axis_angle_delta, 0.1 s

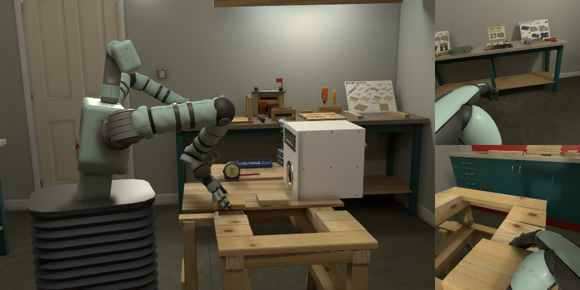R 437 -164 832, 65 -6 -76, -27 -95 -15, 81, tips 12 -5 104, 18 93 102, 4 92 104. L 332 581 980, -1 62 -79, 100 1 0, 81, tips 13 31 89, 17 -110 90, 3 -111 91. Base. Camera -45 -1596 1337, 29 94 -20, 95 -30 -3

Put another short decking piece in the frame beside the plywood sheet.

right position: 0.0 0.0 0.0; gripper: 7.0; thumb: 0.2 3.6 0.0; index: -0.1 -2.3 0.4; middle: -0.1 -1.7 0.2
left position: 0.0 0.0 0.0; rotation: -0.11 -0.99 -0.07 0.1; thumb: 0.0 0.0 0.0
base: 0.0 0.0 0.0
